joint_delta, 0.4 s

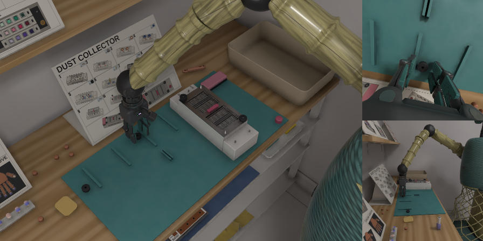R joints 119 -7 26 83 -30 -41 48, 802 70 39, 0 0 -100, 10 100 0, 40. Torso joints 643. Base. Camera 82 604 1124, 45 -47 -76, -73 -69 0

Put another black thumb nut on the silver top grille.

R493504505498487500508500 T499 B500500500
